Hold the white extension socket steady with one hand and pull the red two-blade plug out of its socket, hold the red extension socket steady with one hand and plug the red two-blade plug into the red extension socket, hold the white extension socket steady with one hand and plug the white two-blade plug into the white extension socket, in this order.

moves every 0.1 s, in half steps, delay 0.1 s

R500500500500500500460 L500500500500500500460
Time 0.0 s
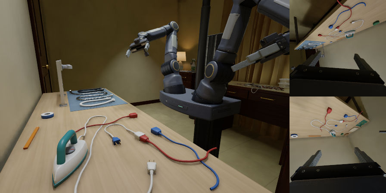C513 R488493473486546412591471470110e553442573 L576506372411544507479473406110e609435429

R500504493501494508460 L494502501500500497460
R502508480505484521460 L484506501497502493460
R503516465510472534500 L472510502497504490500
R504524451513464547460 L464514501495506489460
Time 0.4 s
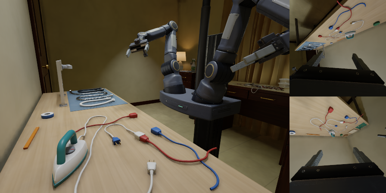C513 R489494470488546412595481476095e551441572 L574507372412547508477473406090e609434429

R505530442513456557463 L456520500495506486461
R506530440514454559500 L451522499495508484500
R506532437513450561500 L446526500494508481500
R506534437511448560500 L443528501494510481500
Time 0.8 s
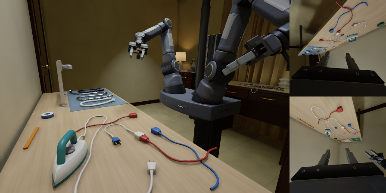C513 R489500458495552415597521507050e540438565 L564511372418556511470473409046e609434431

R506534437508448560500 L440530501494510481500
R505534439508448557500 L443530501492508480500
R506536437507446559500 L443532501492508480500
R505536439505444558500 L443532501494510481500
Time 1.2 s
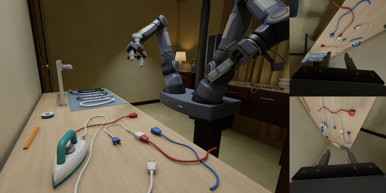C513 R490508445504558419571555543050e528437552 L552518372428568513460474412044e610435429

R505536439503444557500 L443534501494510481500
R506538440502442556500 L443534501494510481500
R507540439500442554500 L444534502494510481500
R507540439499440553500 L446534500497510480500
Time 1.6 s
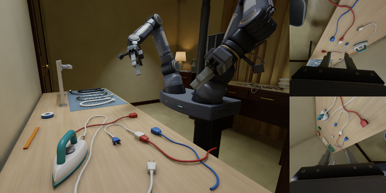C513 R491516432512563423522574564050e517438538 L539525372439578515450477417044e610437421

R506540440497440552500 L447534501496510482500
R506540440494438553500 L447538501496512482500
R505542439492438551500 L447538501496512482500
R505542442492438549500 L448536500496510482500
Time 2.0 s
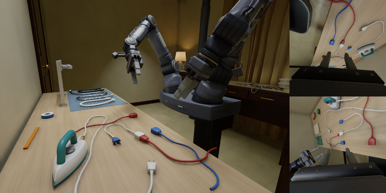C513 R492524418520567429465573559050e506444525 L528533372451585517441482422044e606441409

R506544440490438547500 L449538502496510482500
R506544440489436546500 L447540501496510482500
R506544440488436543500 L450540501497510483500
R505544442487436542500 L450538501497510483500
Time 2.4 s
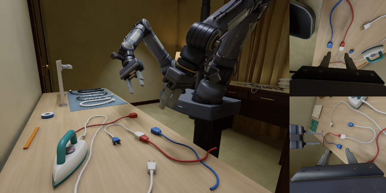C513 R493534406528571435422556529050e497453511 L517542372464591518433488427044e597447398

R506546440484434543500 L452538502497510483500
R505548439482434542500 L452540502497510483500e435540463
R506550440481434540500 L457538501498510486500
R506550440480432538500 L462534502498508489500
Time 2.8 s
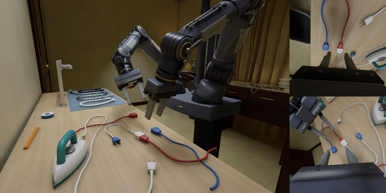C513 R494544393535574443406530482050e491466498 L507550371477595520427496432044e584454390

R505548445481436533500 L473530503499506492500
R505548449482442532500 L480530503499504494500
R505544462486460522500 L490526503500502497500
R508546476492476514500 L496524505
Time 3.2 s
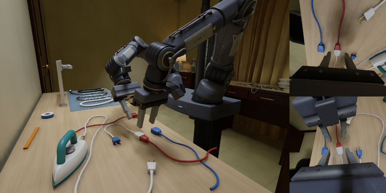C513 R495554381541576450420505441050e488483484 L501557371483596520424500435044e575460386

R507536487495490506500 L499516504
hold
L500500503
hold
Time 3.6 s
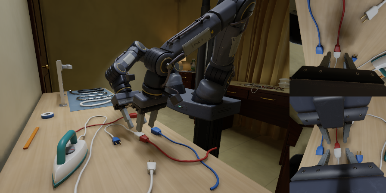C513 R495560378542577451424500435050e489490479 L501560372483597520424500435044e573462385

hold
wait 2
R502496504 L502496504
hold
hold
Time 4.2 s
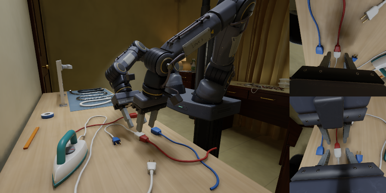C513 R496560378542577451424500435050e489489479 L501560372483597520424500435044e573462385

R500498503
L500498503
R500504503 L499502504
R503522502500498500500 L501522506
R506540499 L501542506500498500500
R507544497500498500500 L499548504
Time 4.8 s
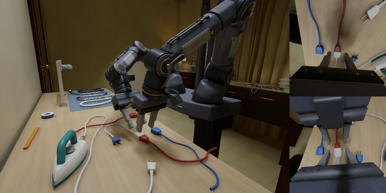C513 R496562379542577451424500435050e489490479 L501562372483597520424500435044e572462385

R507538497 L498540506500498500500
R506528499 L501530506
R504520498 L499520504
L500508503
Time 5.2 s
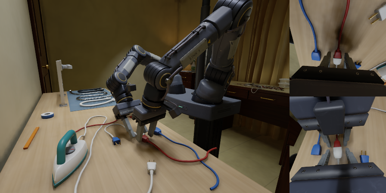C513 R497570378542577452425500434050e489496477 L501571373483596520425500434044e569466383

R502502501
hold
hold
R500498503500500500460 L499498502498500499460
R500498503500500500460 L499498502498500499460
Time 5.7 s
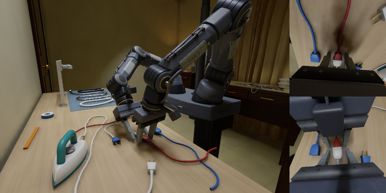C513 R497572377542577452425500434050e489497476 L501572373483596520425500434044e569467383

R500498503500500500460 L500498503500500500460
R502498501500500500460
R502498501500500500470
L500498503500500500472
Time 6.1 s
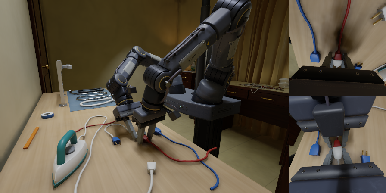C513 R497572377542577452425500434029e489497476 L501572373483597520425500434028e569467383

hold
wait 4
L506498499
L508498496
L513498489
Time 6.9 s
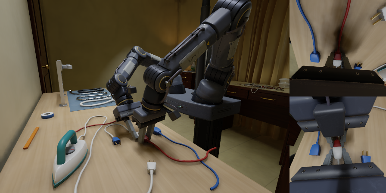C513 R497572377543577452425501434029e489497476 L501572373483597520425500434024e569467383

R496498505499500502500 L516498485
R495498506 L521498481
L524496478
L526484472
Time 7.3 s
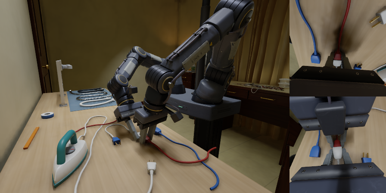C513 R498571376543576451425500434029e489497476 L502572372482596521424501435024e570467382

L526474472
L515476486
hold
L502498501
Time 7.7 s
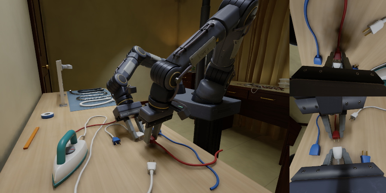C513 R497572377542577452425500434029e489497476 L506569367483597520425500434025e573465382

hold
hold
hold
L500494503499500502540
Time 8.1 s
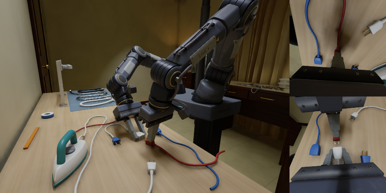C513 R497572377542577452425500434029e489497476 L506569367483597520425501434000e573465382

L500488503499500502540
L500488503500500500540
L500494503500500500540
L499498502500500500526
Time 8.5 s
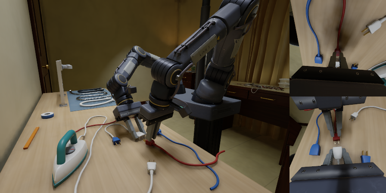C513 R497572377542577452425500434029e489497476 L506567367483597520425500434017e574464383

hold
hold
hold
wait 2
L501512506500496500500
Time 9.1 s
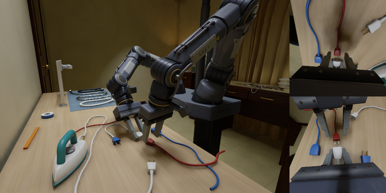C513 R497572377542577452425500434029e489497476 L506567367483596520425500434043e574464383

L500526507500492500500e494514491
L500526507e494516491
L500518503e495512494
L500508503e495506496
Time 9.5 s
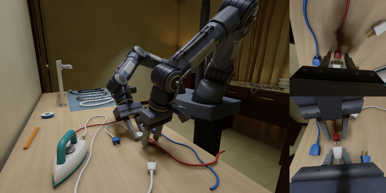C513 R497572377542577452425500434029e489497476 L506572368482596519427500431043e573466382

L500502503e497504498
Le498502499
hold
L500498503498500499460
L500498503498500499460
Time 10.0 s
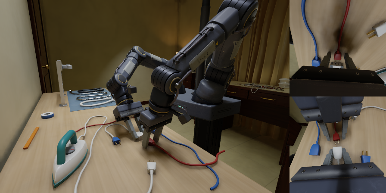C513 R497572377542577452425500434029e489497476 L506573368482596519427500432043e572467381

L500498503500500500460
hold
L502498501500500500460
L500498503
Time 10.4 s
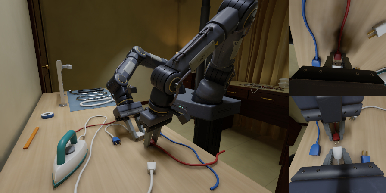C513 R497572377542577452425500434029e489497476 L506573368482597519427500431024e572467381

hold
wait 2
L500492503
L502486501
L504480498
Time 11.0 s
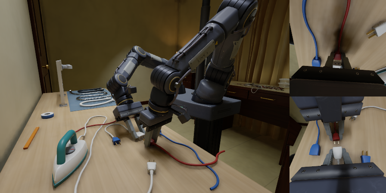C513 R497572377542577452425500434029e489497476 L506572368483597519427500431024e572466382

L508478496
L508484496
hold
hold
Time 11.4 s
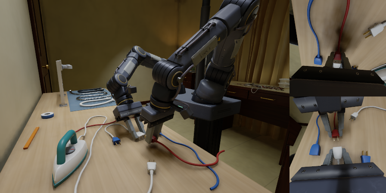C513 R497572377542577452425500434029e489497476 L507569367483597519427500432024e574465382

hold
R500498503500500500521 L500490503
L499484504
L496482512499504502500
L495486521500508500500
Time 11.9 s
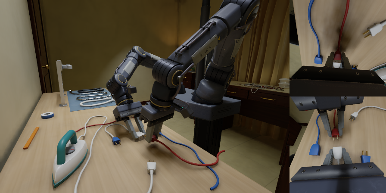C513 R497572377542577452425500434029e489497476 L507567367483597519427500431024e574464383

L492488529500510500500
R500494503 L489492532498510499500
R498474506 L489492536498514499500
R495452514500496500500 L488492541500516500500
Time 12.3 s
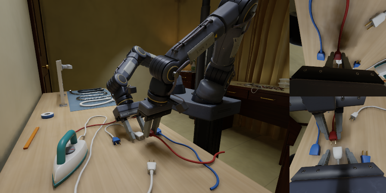C513 R497571377542577452425500434050e489497476 L505565372484597520423500436024e573462384

R489444536501480506500 L486494544500516500500
R485452561503462512500 L486496547500516500500
R484466580505450514500 L485498548498518499500e486504502
R487482587507442515500 L483498547500518500500
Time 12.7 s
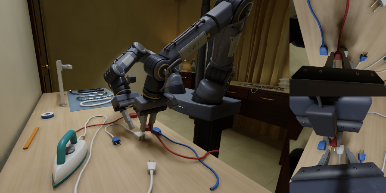C513 R495562384545579459434498425050e488490480 L502565380486597521416500445024e571461386

R485492588506438512500 L486500544500516500500
R485496588506436509500 L487500542500516500500
R484500590505436506500 L489500539500514500500
R484500590505436504500 L490502535500512500500
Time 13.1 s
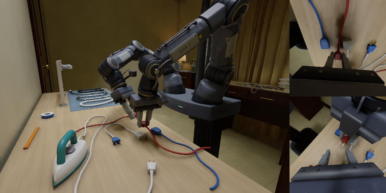C513 R492560401550585482471497404050e486488483 L499565389489597523410500456024e568462387

R484504590506434499500 L491502530500510500500
R484506587505436496500 L490502527499510502500
R486510581505442494500 L494502523500508500500
R487510572503450492500 L494502523500508500500
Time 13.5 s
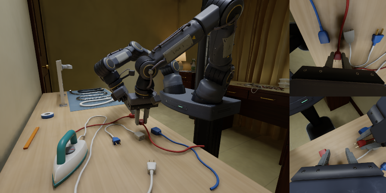C513 R488560418552585508516500401050e484490485 L497566395491597523407500463024e565462388

R490508555502462494500 L494502518500508500500
R492506541502470494500 L495502516
R497502525 L499500512500504500500
R500500510501494498500
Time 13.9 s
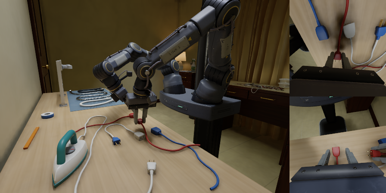C513 R486562430551582525544500410050e483491486 L495566399492597524405500468024e563463389

hold
hold
R500500503
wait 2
R502502504
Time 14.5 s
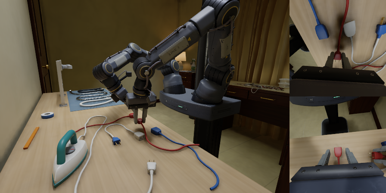C513 R486562431551582526546500411050e483491486 L495566399493597524405500469024e563463389

hold
hold
hold
R503516502500502500500
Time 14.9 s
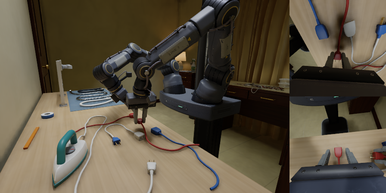C513 R486563431551582526546500411050e483491486 L495566399493597524405500469024e563463389

R506532505
R508538506500502500500
R506530505
R506522505
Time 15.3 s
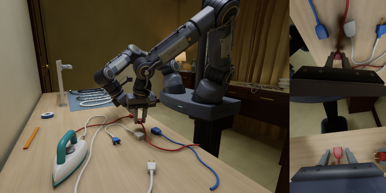C513 R487569432552582526545500411050e482494486 L495566399493597524405500469024e563463389

R505516504
R503508502
hold
hold
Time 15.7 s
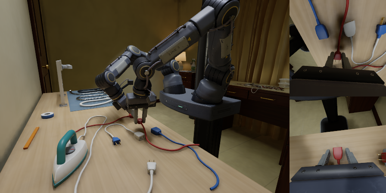C513 R488572432552582526545500411050e481495486 L495566399493597524405500469024e563463389

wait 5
R502498501500500500460
R502498501500500500460
R502498501500500500460
R502498501499500502460
R500498503499500502470
hold
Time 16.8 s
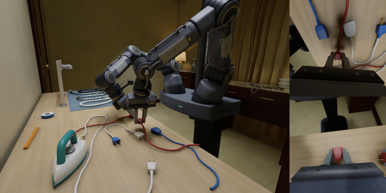C513 R488572432551582526545500411029e482495486 L495566399493597524405500469024e563463389

hold
hold
R502496501502506501500
R503492500501516506500 L500500503
R503490500500530510500
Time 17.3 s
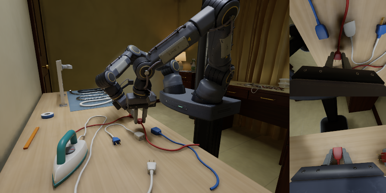C513 R488572432551582525544500410029e482494486 L495566399493597524405500469024e563463389

R500494500499544514500 L502502501
R500498497498556516500
R500500497498562516500 L502502501
R500498497498564513500
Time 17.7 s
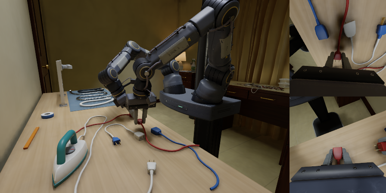C513 R488571431549587511516503401029e480487493 L495567399493597524405500469024e563463389

R500498497496564512500e507448537 L500502503
R498498496496564509500
R498498496495566504500 L502502501
R498498496493566500500
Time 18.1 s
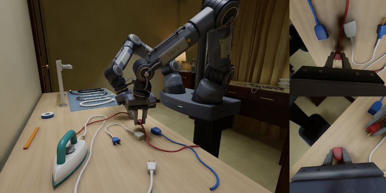C513 R488571430542590491476501403029e481476501 L495568399493597524405500469024e562464389

R498498499491566499500 L502502501
R500496497491564496500
R498496496490564493500 L502500501
R498496496490558490500 L500500500
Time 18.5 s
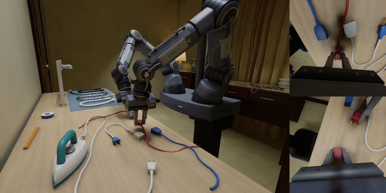C513 R487571429531589466430497429029e483469508 L495568399493597524405500469024e562464389

R498496499488554489500 L502502501
R497496500490544490500
R500498500490534493500 L500502503
R500498500494522495500
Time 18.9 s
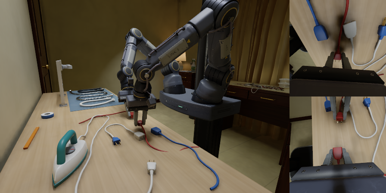C513 R486571428521584450408499460029e483466513 L495569399493597524405500469024e562464388

R500498500497510498500
L502498501
hold
hold
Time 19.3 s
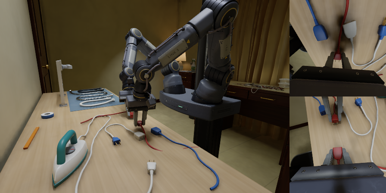C513 R486570428517582445405500470029e483466515 L495569399493597524405500469024e562464388

hold
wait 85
L494500523497498500500
L487502545
L480502565496498499500
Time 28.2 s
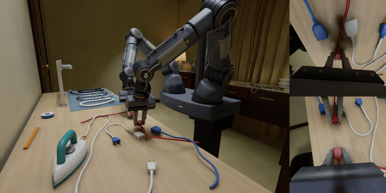C513 R486570428517582445405500470029e483466514 L494569402492597523405500468024e561464389

L478502571496498499500
L480504565496500499500e467500525
L486504549
L492502529
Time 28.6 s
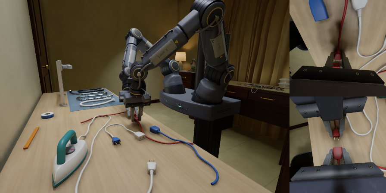C513 R486570428517582445405500470029e483466514 L490570415493598520405500468024e555463395

hold
hold
hold
hold
hold
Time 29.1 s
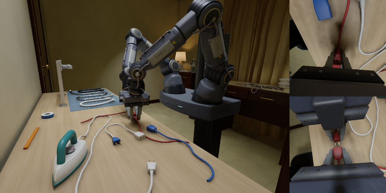C513 R486570428517582445405500470029e483466514 L490571417493598520405500468024e553463396

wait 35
L502498501500498500500
L503500502500496500500
L501500508
L498498513
L498498513
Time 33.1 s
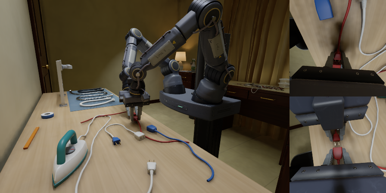C513 R486570428517582445405500470029e483466514 L490571418493598520406500466024e553463397

L497498510
L497500510
L496498512
L499498509
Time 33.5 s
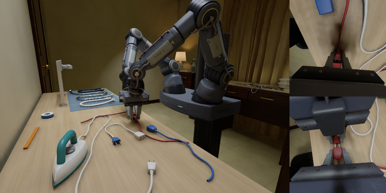C513 R486570428517582445405500470029e483466514 L489571420493598520406500466024e552462398

hold
hold
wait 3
L498498513
L495498521
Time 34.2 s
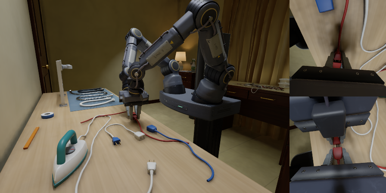C513 R486570429517582446405500470029e483466514 L489571420493598520406500466024e552462398

R504498495 L494498523
R505498489 L495498521
R509498484 L495498521
R508496481 L495498524
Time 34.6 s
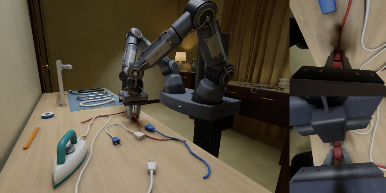C513 R486571429517583447405500469029e483466514 L488571422493598519406500466024e550462400

R508496481 L494498525
R510496480 L493496527
L493496527
hold
